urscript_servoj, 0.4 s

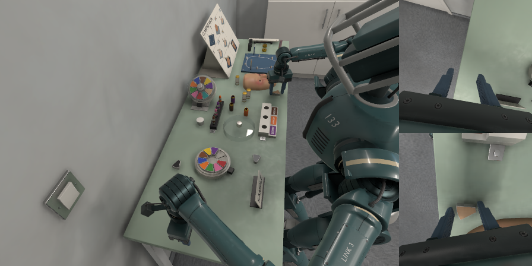R joints 108 114 -118 124 -102 85 85, 245 -476 820, 0 0 -100, 95 30 0, 48. L joints 100 67 -88 98 -85 100 -148, 450 368 971, 0 0 -100, 0 -100 0, 47. Torso joints 325. Base. Camera 305 584 1620, 24 -64 -73, -96 -26 -9
servoj([1.8884, 1.9871, -2.0518, 2.1622, -1.7840, 1.4866, 1.4792]) # right
rq_move(143) # right
servoj([1.7389, 1.1627, -1.5389, 1.7061, -1.4798, 1.7507, -2.5891]) # left
rq_move(145) # left
set_torso([0.325])
set_base([0.000, 0.000, 0.0000])

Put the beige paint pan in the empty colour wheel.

servoj([1.8879, 1.9872, -2.0521, 2.1619, -1.7841, 1.4850, 1.4787]) # right
rq_move(175) # right
set_base([0.000, 0.000, 0.0001])
